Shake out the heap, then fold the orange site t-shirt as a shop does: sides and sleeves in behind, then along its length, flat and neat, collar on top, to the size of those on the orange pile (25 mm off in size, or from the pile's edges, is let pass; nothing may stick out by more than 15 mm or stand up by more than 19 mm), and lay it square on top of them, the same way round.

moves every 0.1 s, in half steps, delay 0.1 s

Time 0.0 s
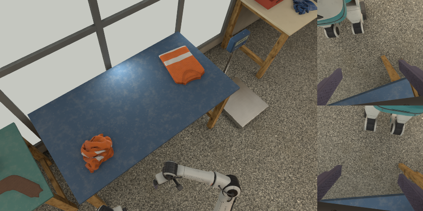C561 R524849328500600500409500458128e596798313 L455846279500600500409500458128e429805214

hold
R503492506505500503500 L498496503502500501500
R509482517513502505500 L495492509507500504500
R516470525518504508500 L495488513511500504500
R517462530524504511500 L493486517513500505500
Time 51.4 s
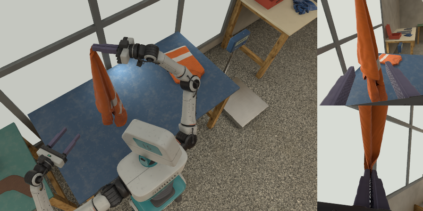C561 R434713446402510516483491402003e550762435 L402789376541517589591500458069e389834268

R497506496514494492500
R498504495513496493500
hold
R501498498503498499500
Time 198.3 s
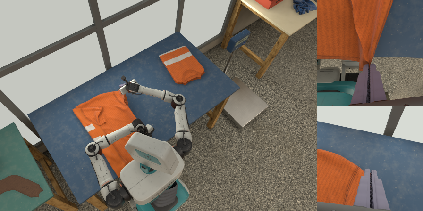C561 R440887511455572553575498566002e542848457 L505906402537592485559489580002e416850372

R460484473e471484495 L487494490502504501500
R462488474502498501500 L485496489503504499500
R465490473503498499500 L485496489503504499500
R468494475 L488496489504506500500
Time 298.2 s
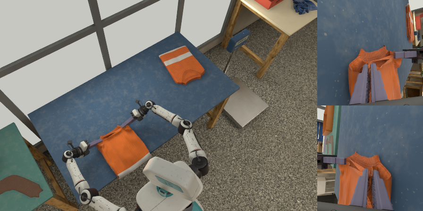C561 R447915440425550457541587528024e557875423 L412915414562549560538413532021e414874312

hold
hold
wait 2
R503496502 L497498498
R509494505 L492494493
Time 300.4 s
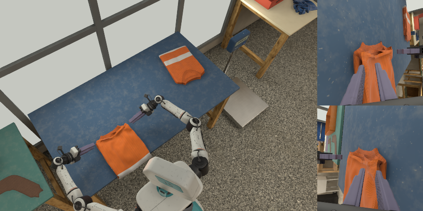C561 R463905446425550457541587528024e571871426 L401905399562550560538413532023e407871301

L500500500
hold
R501500498
R506498494504496500500 L504498493503504504500
R512494491510492503503 L509494484505508507503
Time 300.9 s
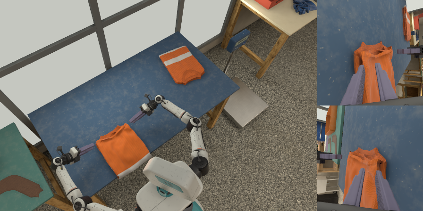C561 R464905446425550457541586529024e572870426 L401905399562550560539413531023e407871300

R515492485511490504500 L511494481508510511500
R518492485513490505500 L511492481509510512500
R519492483515488506500 L512492479510512510500
R520492481515486506500 L512492475509514512500
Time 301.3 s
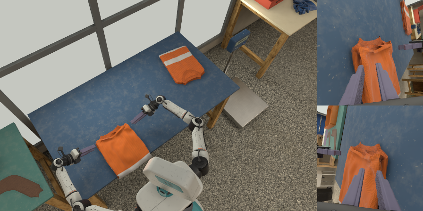C561 R467903443426552457536584540027e577870426 L404903395563551559548415523026e405872294

R521492479515486506500 L512492475511514513500
R522492480517486507504 L515490474513514514504
R523492479517484507500 L516490472512516516500
R523490479518482508500 L516492472512516516500
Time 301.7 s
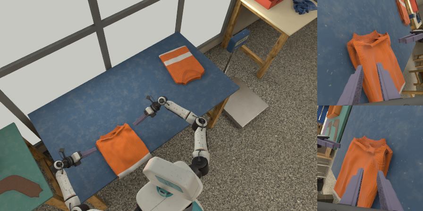C561 R472902438428554456527580554031e582869425 L407901389563553556558419510030e404872287

R523490479518482508500 L516492472514518517500
R524492477518484508503 L517492470514518517503
R525492475520482509500 L517492470514518517500
R525492475522482510500 L517492470514518517500
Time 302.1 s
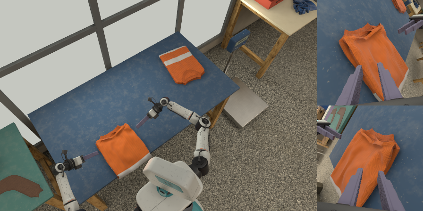C561 R477900433431556455514572568034e588869424 L410900383563556554569428494033e403872281

R525494475522482510500 L518494469515518518500
R525494475520480509504 L519494470515520518504
R525494475520480509500 L518494469514520519500
R525496475522480510500 L517498470514520519500
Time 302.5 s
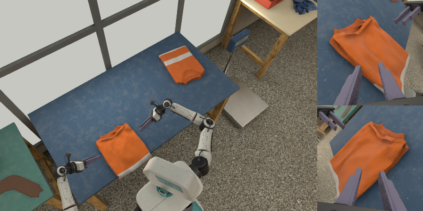C561 R483898428433559454498560580038e594868423 L414898376563559551576440476037e403872274

R524498474523480508500e526488494 L518498471515520518500
R522500473523480508504 L518498471515520518505
R522500473523478513500 L519500470517522519500
R522500473522476514503 L519500470518524517500
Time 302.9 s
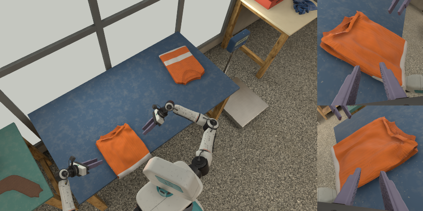C561 R488898422436562455482544588042e600866421 L418898370561562549579455458042e404871267

R521500475520474513500 L518500471518526517500
R522502473521474512500 L518502471518526517504
R522502473521474512500 L520502472519526515500
R521500475520474513504 L519500474519524515500
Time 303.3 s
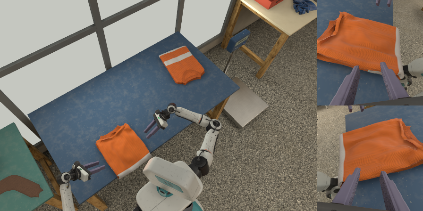C561 R493898416438563454461526588045e604866420 L422898363562563546573473438046e404871262

R520502477520476513500 L518502476516524516500
R520502477518476513500 L518502476516524516504
R518500476518476513500 L518502476517524514500
R518502476519478511504 L518502476517524514500
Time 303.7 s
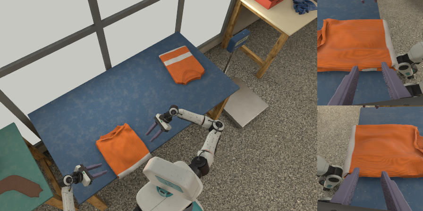C561 R497898411440564452443508582049e608865418 L426898358563565544563492423050e405870257

R517502478519478511500 L517502478516522516500
R517502478518478513500 L517500478517522514504
R516502479516478512500 L516502479515522513500
R513502480517480510503 L515502481514520512500
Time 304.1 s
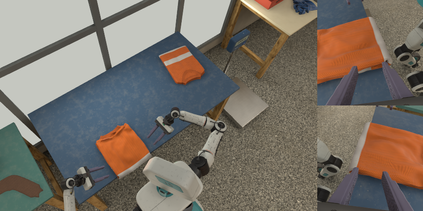C561 R501899406442566452430491571053e611864416 L430899353563566542548509413054e406869253

R513504482517480510500 L514504483514520512500
R513504482515480511500 L514504483514520512503
R512502484513482510500 L513504485514518512500
R512502484514484508503 L512502486512516511500e503486483
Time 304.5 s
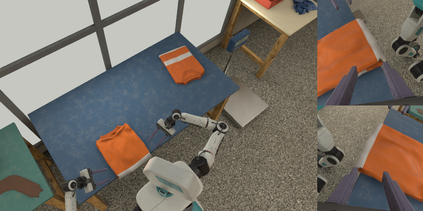C561 R504899402444568452422477558056e613864415 L433899349562568539533523409057e407868250

R511504485514486508500 L512502486510514510500
R508504486511486509500 L511502488511514509500
R507504488509486508500 L509504489509514508500
R506502490509488505500 L508504491508512507503
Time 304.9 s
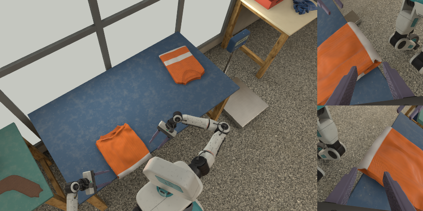C561 R506900398445569452418467546059e615863414 L436900346561569539521533408057e408866247

R506500494505494503500 L506502494504506505500
hold
R500500500
hold
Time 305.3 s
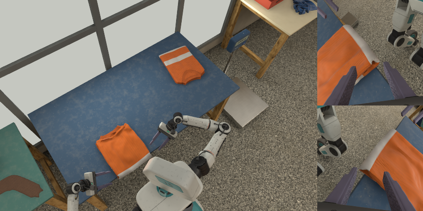C561 R507900397446569452417464542059e616863414 L437900345561570538516536408060e408865246

hold
hold
R500500500503496504503 L501500498503504502500
R500500500508492507504 L502500497509508505503
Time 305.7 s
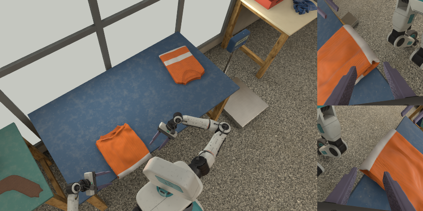C561 R506900397446569452417463541059e616863414 L437900345561570538515537408060e408865246

R500500500509492509500 L500500496513508505500
R498502499509490512506 L502502497513510505504
R498502499509488512500 L503502495512512507500
R500502500511488513500 L503502495514512508500
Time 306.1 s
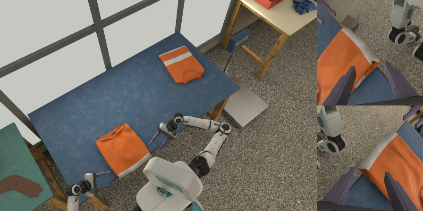C561 R506901397444568453417453531065e617863413 L437901344561569540506546412064e409864243

R501502498511488513500 L503502495517512507500
R501504498513488514505 L502504497517514507505
R500504500513486514500 L502506497518514508500
R499506497515484515500 L504506497518514508503
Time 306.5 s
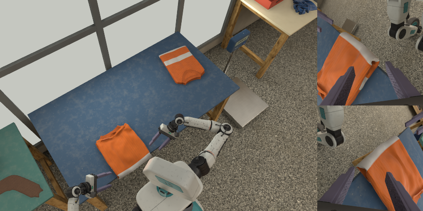C561 R506901397441566453420442518070e619862412 L437901343561567543494558419069e410862240

R499506497514484517500 L504506497518516508500
R501508498514484517505 L501506498520516509500
R501508498515484518500 L501506498522516510500
R500508496515484518503 L504508497522516510505
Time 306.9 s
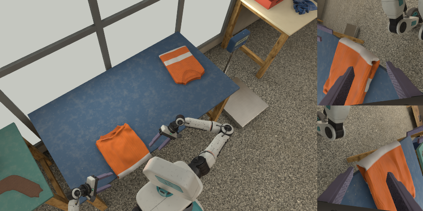C561 R506903396439564453427431501075e621862410 L438903342562564546481569430072e411860238

R500510496515484518500 L503510499520516509500
R500510496515482518503 L502510501520518509503
R501510498515482518500 L502512501522518510500
R501510498515484518503 L503512502522518510503
